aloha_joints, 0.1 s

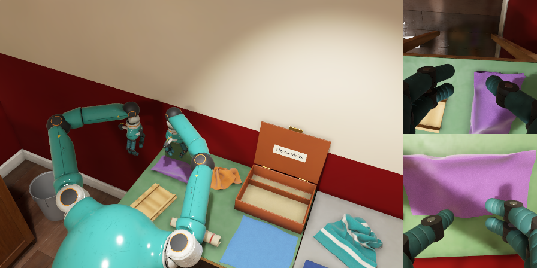R joints 138 22 -85 47 106 -94 -34, 600 72 117, 0 0 -100, 0 100 0, 33, tips 0 -26 146, 12 24 146, -12 25 147. L joints 147 79 -100 101 -67 88 49, 524 236 146, 1 0 -100, 100 0 1, 34, tips 0 26 146, 12 -24 147, -12 -25 147. Torso joints 298. Base. Camera -461 -559 1336, 68 32 -66, 43 -90 0
[2.562, 1.372, -1.753, 1.763, -1.167, 1.530, 0.864, 0.27, 0.000, 0.026, 0.146, 0.012, -0.024, 0.147, -0.012, -0.025, 0.147, 2.410, 0.377, -1.480, 0.824, 1.857, -1.634, -0.601, 0.27, 0.000, -0.026, 0.146, 0.012, 0.024, 0.146, -0.012, 0.025, 0.147, 0.298, 0.000, 0.000, 0.000]

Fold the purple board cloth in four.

[2.570, 1.370, -1.763, 1.762, -1.163, 1.526, 0.862, 0.27, 0.000, 0.026, 0.145, 0.012, -0.025, 0.147, -0.012, -0.026, 0.147, 2.414, 0.384, -1.533, 0.847, 1.895, -1.595, -0.598, 0.27, 0.000, -0.026, 0.145, 0.012, 0.025, 0.146, -0.012, 0.025, 0.147, 0.298, 0.000, 0.000, 0.000]
